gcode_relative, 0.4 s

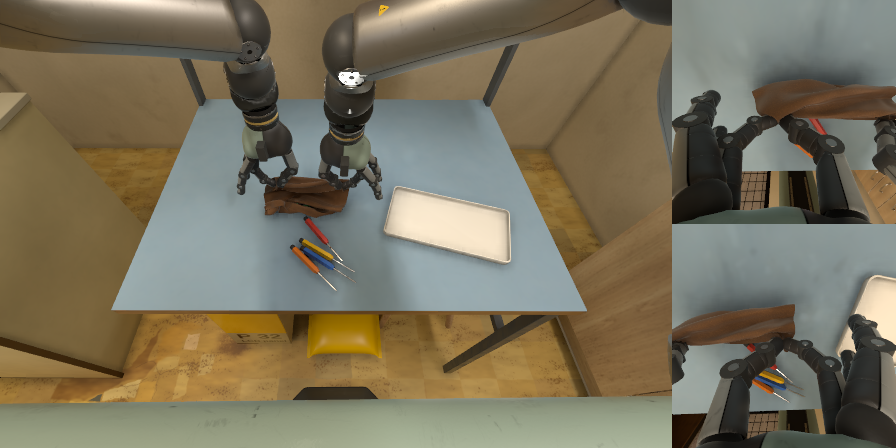R 568 -19 94, 12 2 -99, -5 -100 -3, 0, tips 0 -9 146, 23 78 145, 0 5 146, -23 78 145. L 577 119 93, -4 -4 -100, -4 -100 4, 0, tips 0 3 144, 23 -77 145, 0 -13 145, -23 -78 145. Base. Camera 128 0 577, 57 -1 -82, -1 -100 0

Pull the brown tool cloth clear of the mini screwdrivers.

T1 G91 G1 X6.2 Y-0.3 Z41.5 A-0.4 B-2.2 C0.0 S0.0
T2 G91 G1 X5.6 Y0.1 Z41.3 A-0.5 B-4.4 C0.0 S0.0
